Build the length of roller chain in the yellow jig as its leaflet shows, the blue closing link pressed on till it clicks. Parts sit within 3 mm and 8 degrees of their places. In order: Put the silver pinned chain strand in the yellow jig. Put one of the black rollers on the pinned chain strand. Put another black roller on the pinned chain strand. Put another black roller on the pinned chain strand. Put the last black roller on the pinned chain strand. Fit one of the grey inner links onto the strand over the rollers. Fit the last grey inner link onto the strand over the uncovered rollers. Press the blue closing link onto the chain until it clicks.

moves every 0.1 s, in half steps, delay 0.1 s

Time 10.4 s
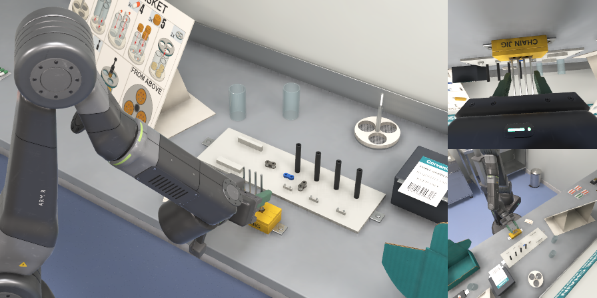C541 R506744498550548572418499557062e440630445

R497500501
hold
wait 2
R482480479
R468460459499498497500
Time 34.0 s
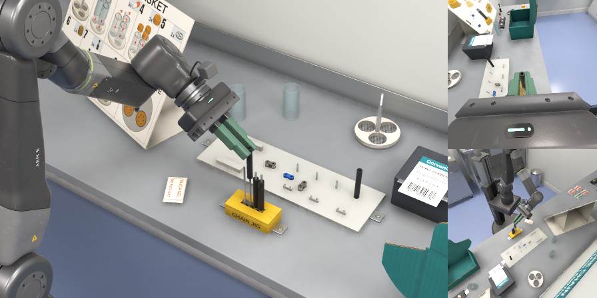C541 R504727497568556451442499419010e423631473

R498576499
R498556499
R498536499500500500513
R498516499
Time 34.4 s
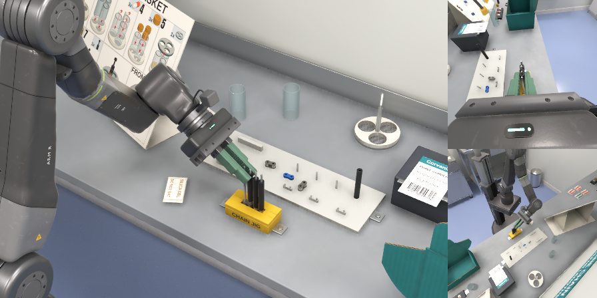C541 R504738497568555451442499419010e428636481

hold
hold
hold
hold
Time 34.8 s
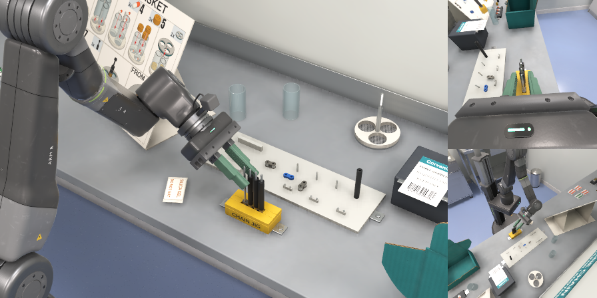C541 R504738497567556451442499419023e429636481

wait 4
R499498497
hold
hold
hold
R498466499
R498432499500500500507
R504406500
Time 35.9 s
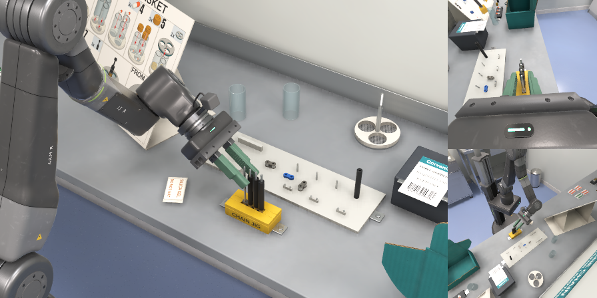C541 R504732497567556451442499419023e426633477

R519402504
R548414513
R574436523500498500500
R594464529
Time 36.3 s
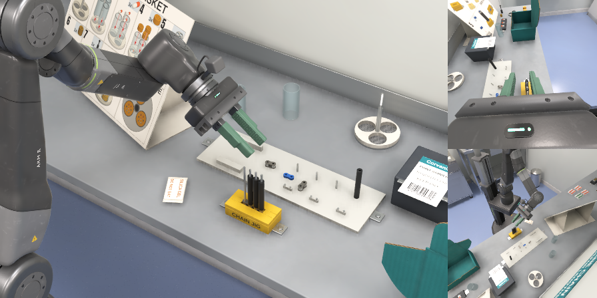C541 R513714500567556452442499418030e425631471

R600488530501498498500
R600516530
R594538529499498497500
R581562527
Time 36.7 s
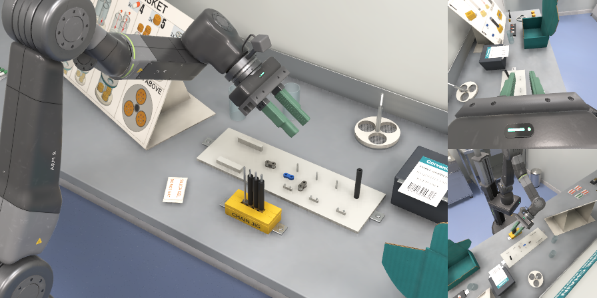C541 R535716507568556452443499418030e438638480

R570578523
R557586516501496498500
R546584507
R530568500
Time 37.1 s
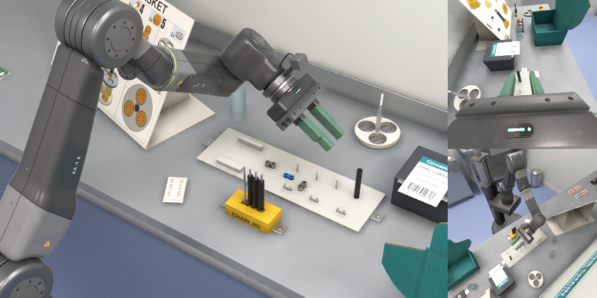C541 R547731510569555453444499417030e451649489

R519548495
R507524495
hold
hold
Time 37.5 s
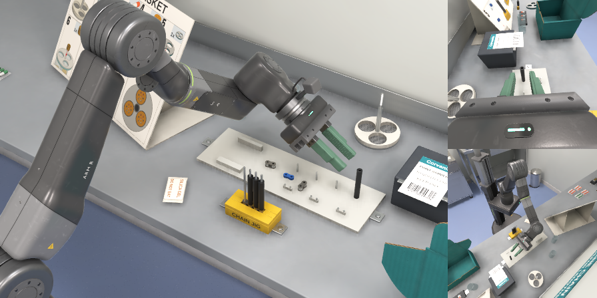C541 R551740510569555453444500417030e455653490

R498498499
R501500498
R510508490
R521516482
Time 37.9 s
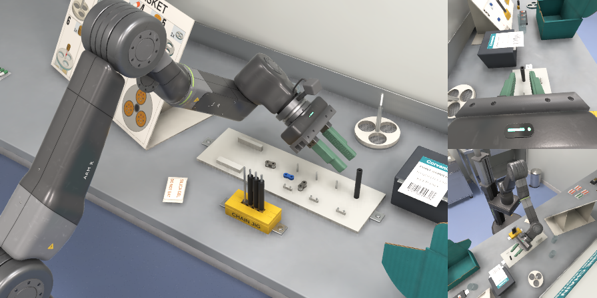C541 R553741509569555454444500417030e456653490

R525520480
R520516484
R510508490
hold
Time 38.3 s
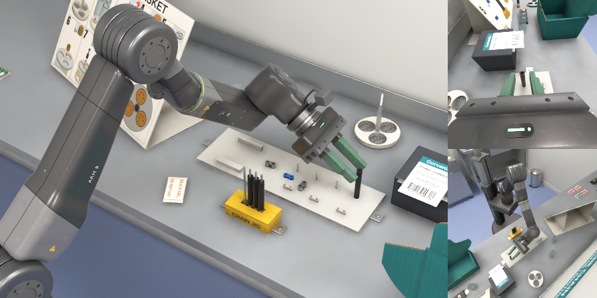C541 R557745506569555454444500417030e460656490

hold
R498498499500500500470
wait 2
R497498498
hold
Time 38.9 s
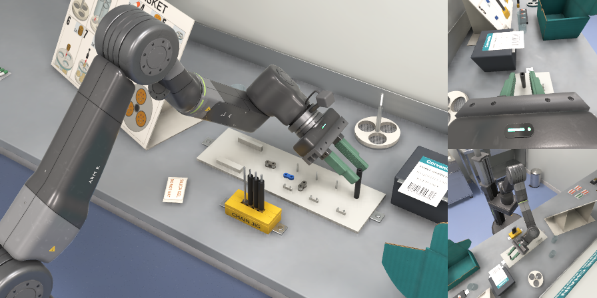C541 R557745506569555454444500417010e460656490

hold
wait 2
R497466498
R492434498
R462422495
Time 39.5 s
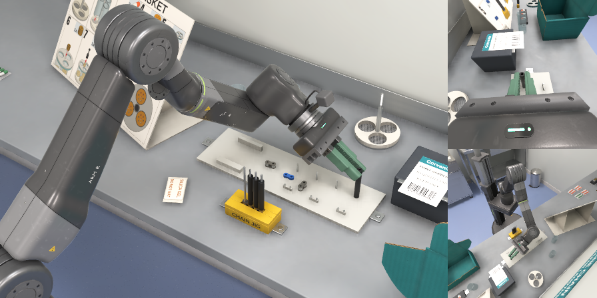C541 R556738506569555454444500417010e457653488

R430430491500502500500
R411436487
R405444486500502500500
R403448485
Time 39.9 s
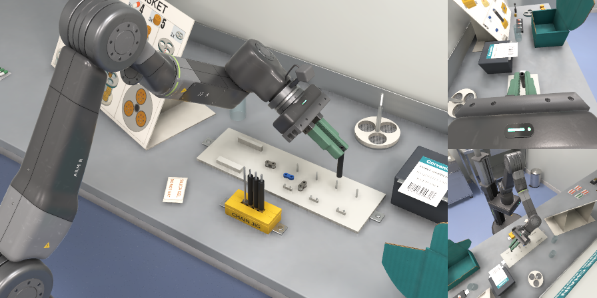C541 R539725504569555453444500417010e443641481

R402448487500504500500
R402448487
R400452486
R400464486500502500500
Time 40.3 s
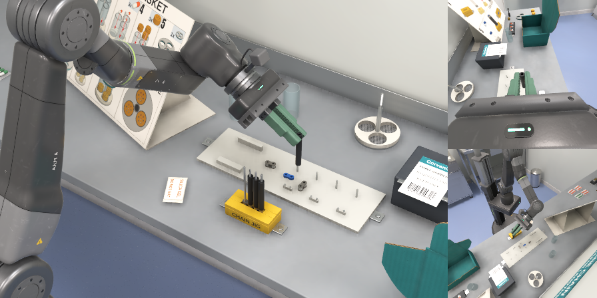C541 R521715502569555453443500418010e428632473

R404478488
R423494489
R446504490
R472506496
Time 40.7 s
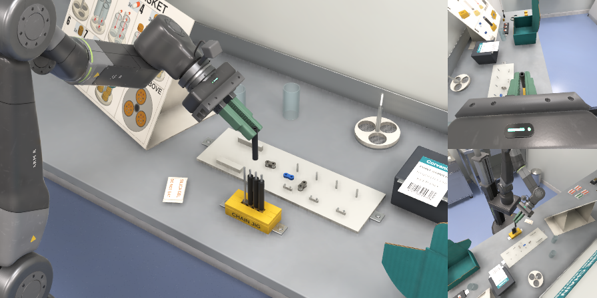C541 R504712499568555452442500418010e419628467

R489502499
hold
hold
R500510500
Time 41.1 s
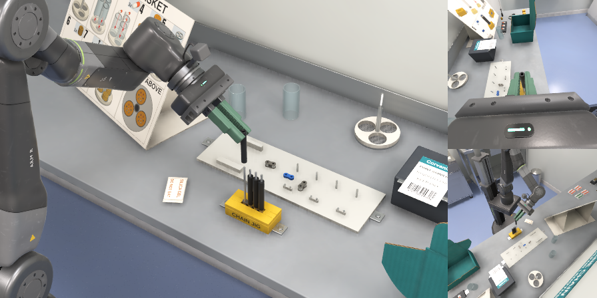C541 R501713499568555452442500418010e418628467

R500522500
R499526497
R499528497
R498546499
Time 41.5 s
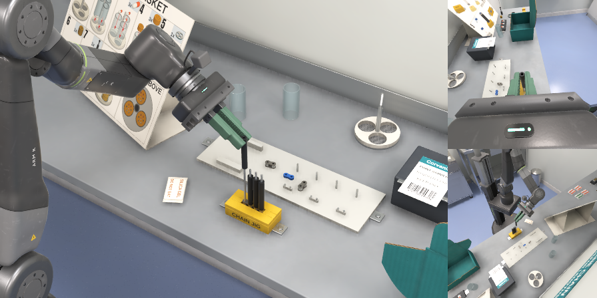C541 R502719499568555452442500418010e420629469

R498568499
R500578500
R498576499
R498558499
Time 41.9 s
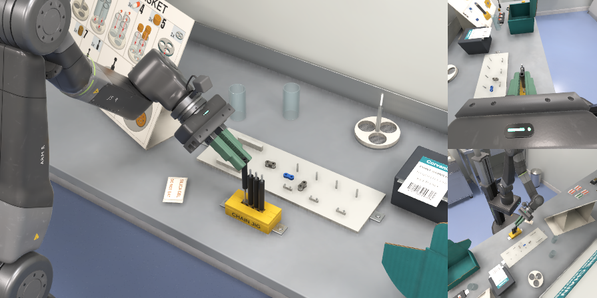C541 R502733499568555452442500419010e425634479

R498536499500500500513
R498516499
hold
hold
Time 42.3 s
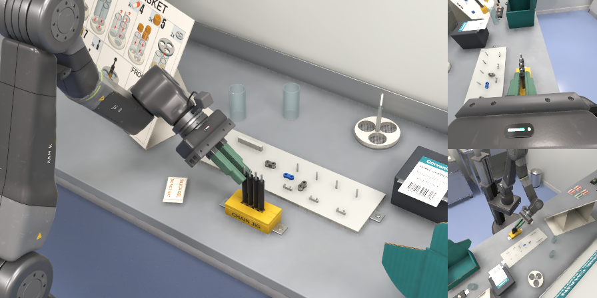C541 R502738499568555452442500419023e427636482

hold
hold
R499468497
R500438500
R502416505502500501500
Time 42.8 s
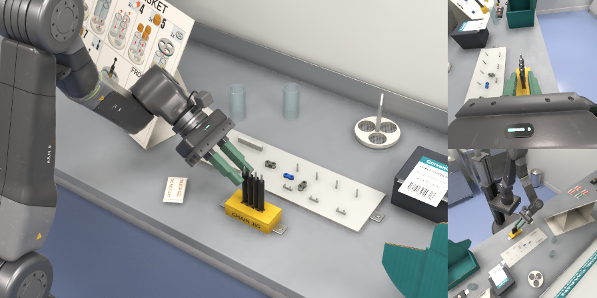C541 R502734499568555452442500419023e425634478

R507418520501498503500
R520448550504494505500
R532490578505490507497
R537526589505486512500
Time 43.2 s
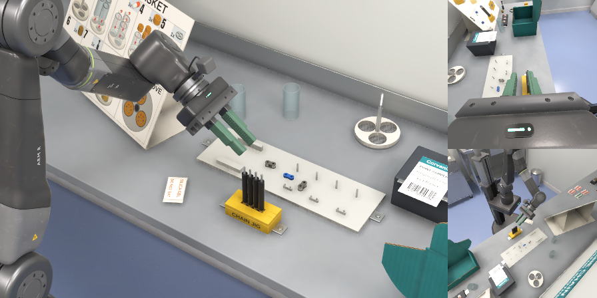C541 R505721507568558455445500417023e424633476

R536548587508482514500
R531566572508482514500
R524578559509484512500
R518584546509488509500
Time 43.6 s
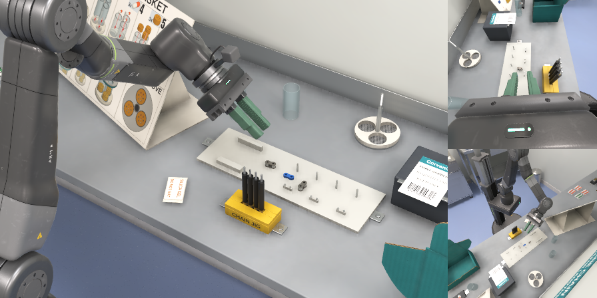C541 R512732524566567465454499411020e431640488

R511580534505490507500
R505564519
R502544505502498501500
R500522500
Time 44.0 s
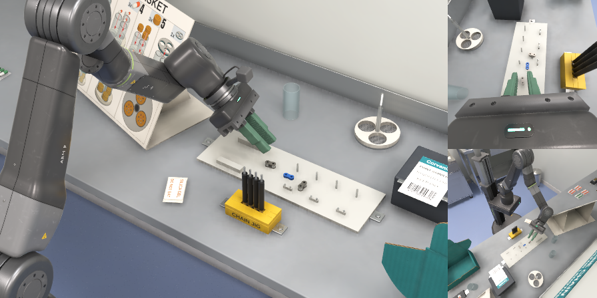C541 R515749530565570471459500409020e436646495

hold
hold
R497498498
R498502499
R502514497
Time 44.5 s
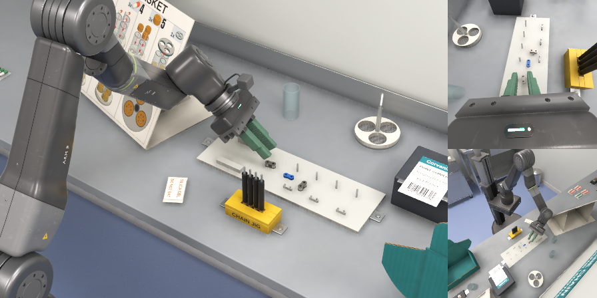C541 R515750530565571471459500409020e436646495

R505528496500502500500
R506534494
R505532496500502500500
R503518495
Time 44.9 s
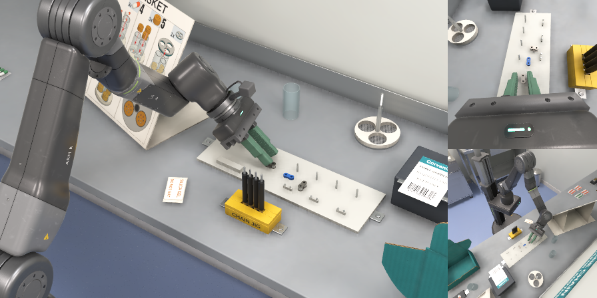C541 R516756530564571471459500409020e439650498

hold
hold
R498498499500500500480
hold
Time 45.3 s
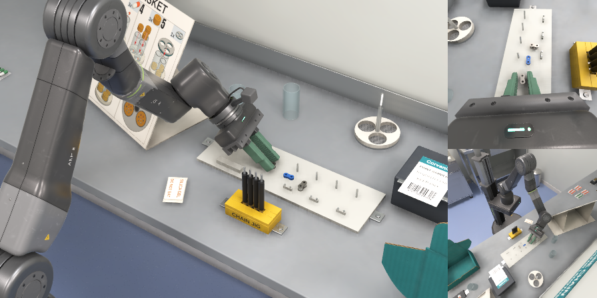C541 R517758530564571470458500409020e440650499

hold
hold
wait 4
R496470495
R495442488500502500500
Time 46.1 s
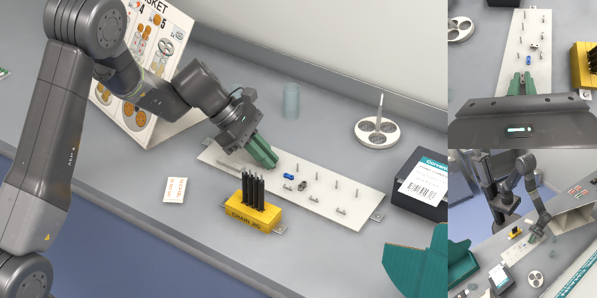C541 R516758530564571470458500409010e439649498

R490426465500506500500
R488426443500510500500
R484424429500514500500
R483424428500516500500
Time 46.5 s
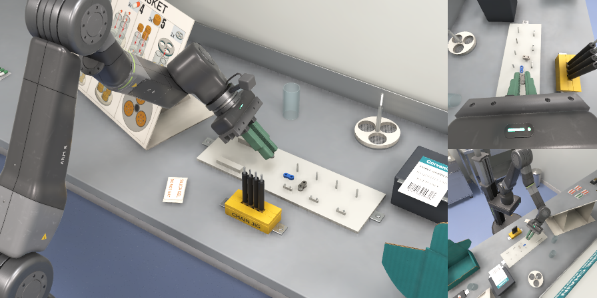C541 R515742521563571467454500411010e433640486

R483426428498518499500
R484432427498516499500
R484450422500512500500
R482468421500508500500
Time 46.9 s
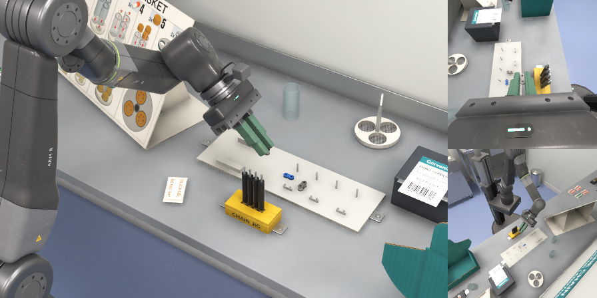C541 R511727504558571460443500418010e427632473

R485488437
R490500456
R495504476
hold
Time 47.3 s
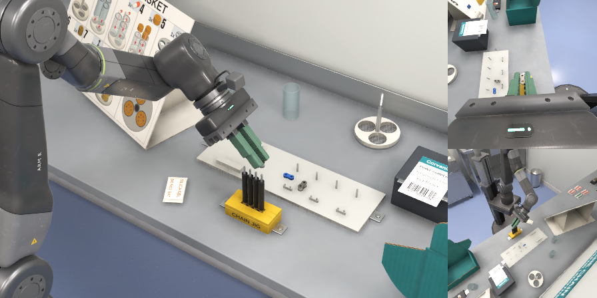C541 R509726494558571459442500419010e424629467

hold
hold
hold
R498510499
R498520499
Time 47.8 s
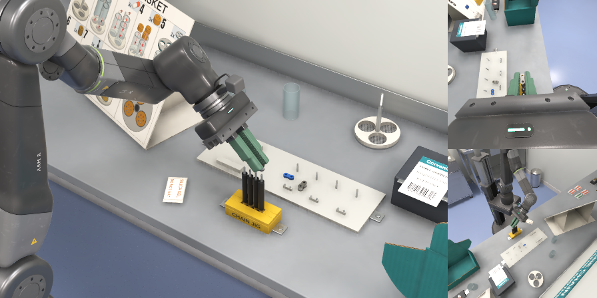C541 R509728494557571459442500419010e424630467

R500522500
R500518500
R498518499
R497520498500500500512
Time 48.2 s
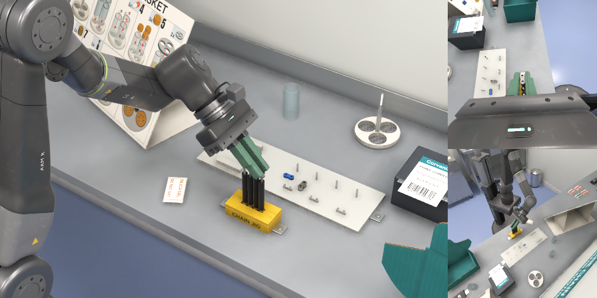C541 R509731494558571459442500419010e426631470

hold
R498504499
hold
hold
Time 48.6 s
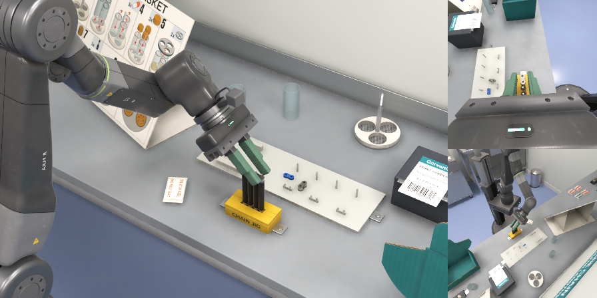C541 R509733494557571459442500419022e427631471

hold
R498464499
R500434500504502497500
R503442504517516494500
R508472507531530490500
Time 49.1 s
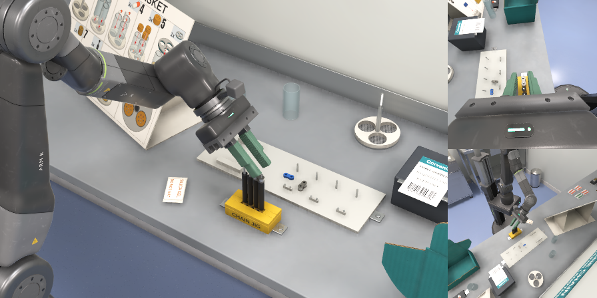C541 R509725494558571460441503420022e424629466

R511496509541540488500
R509506509545546489497
R509512509545550489500
R507514508545550489500
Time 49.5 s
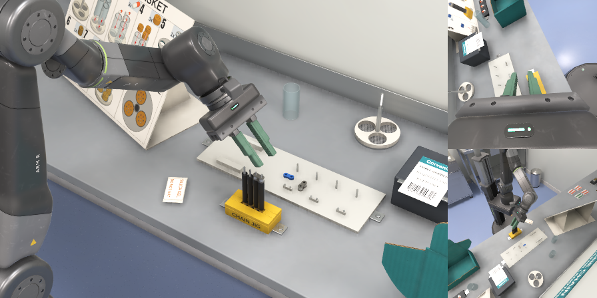C541 R511724496552578465421529446022e425629465

R507512508545550489500
R507510508543552489500
R507512508542554491500
R507512508543554492500
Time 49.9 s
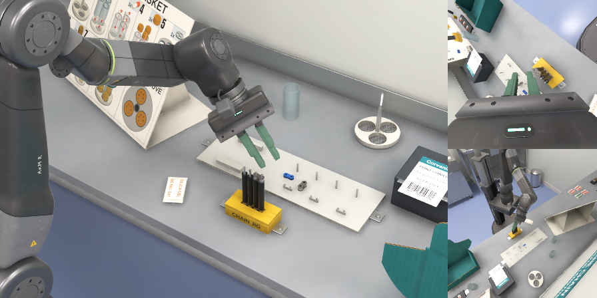C541 R513727498547584473412546492019e426630465

R507510508542554494500
R507510508540554495500
R507510508540554495500
R505510507540556495500
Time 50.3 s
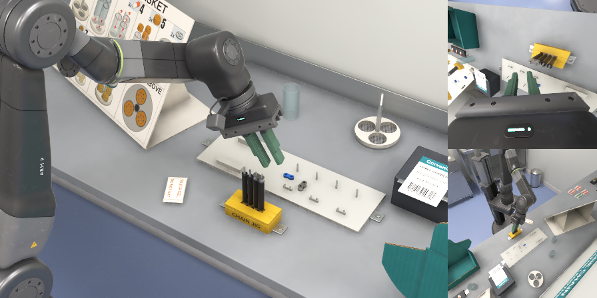C541 R515730501541590483423544546019e428630465

R505508507539556496500
R505508507538556498500
R507508508537558500500
R507508508537558500500
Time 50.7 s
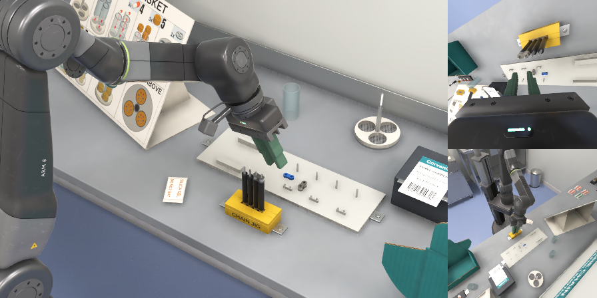C541 R517732502538592491447529580019e430630464

R505508507536558502500
R505508507536558502500
R505508507535558503500
R507508508535558503500
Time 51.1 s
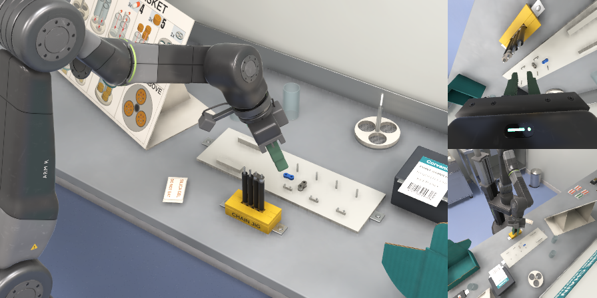C541 R519734504534594501492502600019e431630464

R507508508534560505500
R507508508533560507500
R505508507535560508500
R505508507534558510500
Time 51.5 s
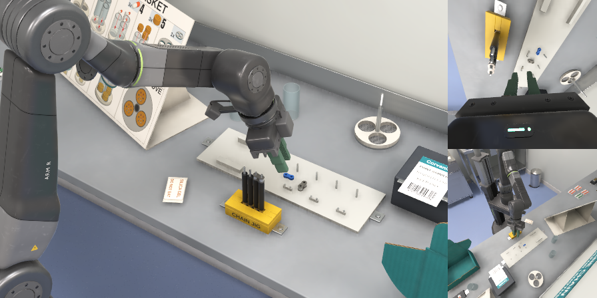C541 R521736506532594510536478591019e433631464

R505506507534558510500
R507506508531560510500
R507508508532560513500
R509508509532558513500
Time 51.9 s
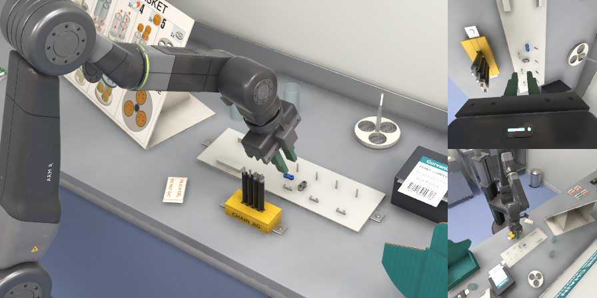C541 R522738508531594518568465564019e435632464

R509508509532558513500
R507508508531560515500
R507508508531560515500
R507508508530558517500
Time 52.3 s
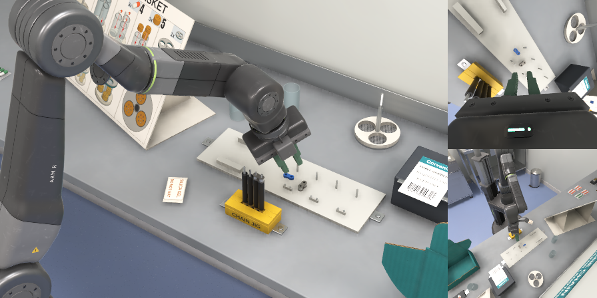C541 R524740510530592526591464520019e438633464

R510508508531558518500
R510508508530558519500
R510510508530558519500
R507512508529558521500
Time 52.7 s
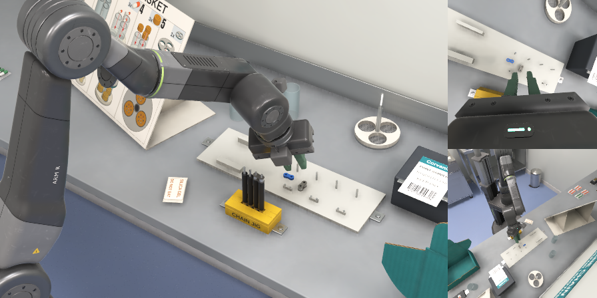C541 R527743512531589534592481467019e441634464

R505512507528554520500
R506514506524548518500
R507526504515530511500
R507536504
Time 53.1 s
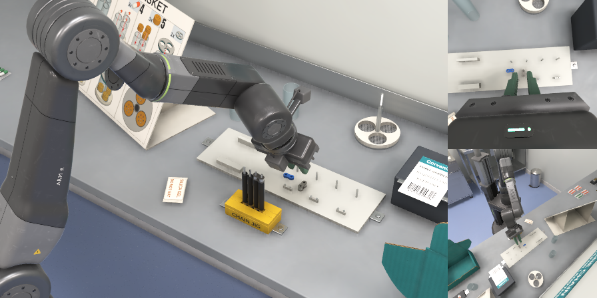C541 R529746513532587538578499437019e444635465

R503526502
hold
hold
hold
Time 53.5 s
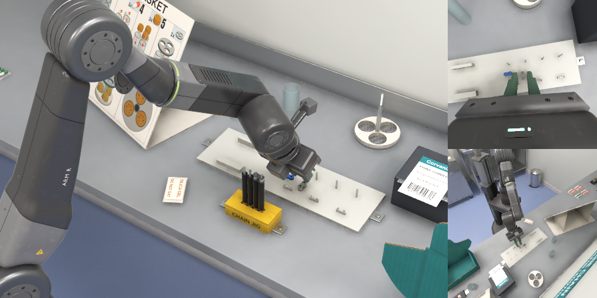C541 R530750514532587538577500436019e446637467

R499516502
R501532503
R503538504
R501532503
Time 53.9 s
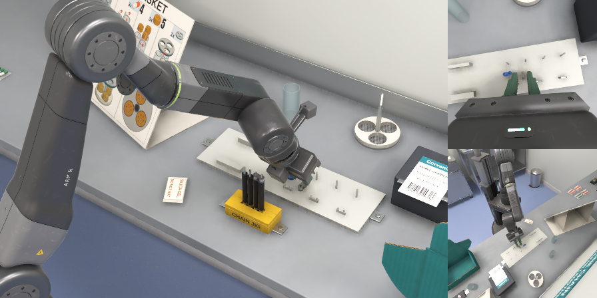C541 R530756514532587538577500436019e449639469

R499518502
hold
hold
R498498499502500501481
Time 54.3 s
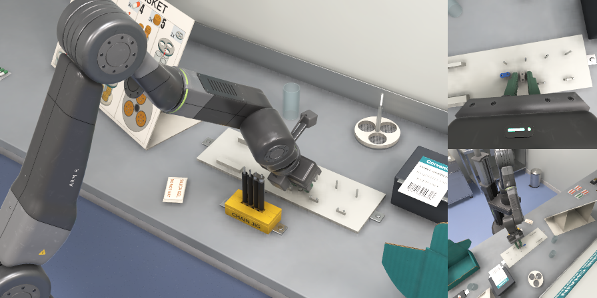C541 R530758515532587538577500436019e451640470

hold
hold
hold
hold
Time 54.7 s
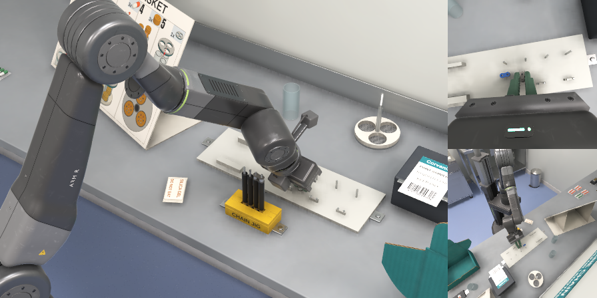C541 R530758515532586539577500436010e451640470

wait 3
R497470498497496498500
R495442497494490494500
R493438496487472486500
R491450495480454478500
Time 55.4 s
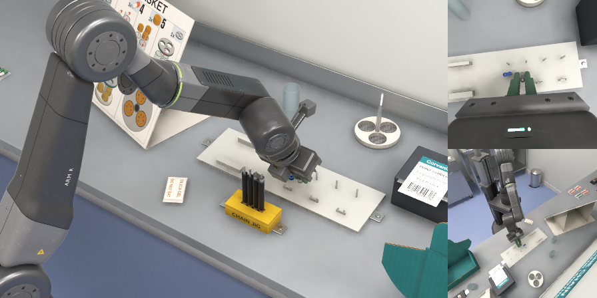C541 R530749514532587538583493444010e446637467

R490458497477444476500
R489460496475442475500
R490462494474440476500
R490464494472442475500
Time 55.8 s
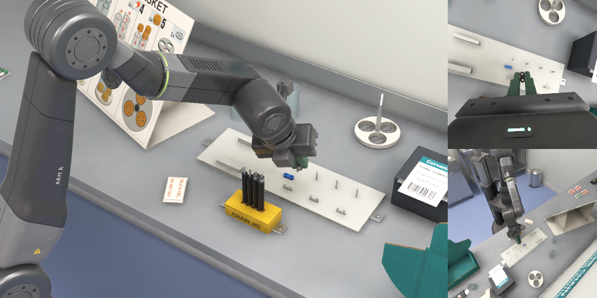C541 R528741513533588536595470486010e440634464

R491466495472442475500
R491468495474442476500
R491468495473442478500
R491468495471442477500
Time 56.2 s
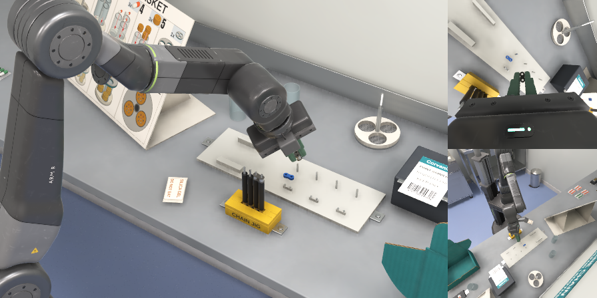C541 R526734512534589531581456539010e436631462

R491470495471442479500
R491470495471442479500
R491472495471442479500
R491472495471442479500
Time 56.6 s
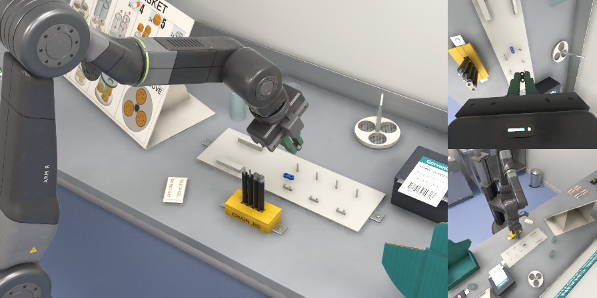C541 R525728511535590526549458577010e432630461

R491472495470442481500
R493470496469442482500
R494472494469442482500
R492472493469442482500
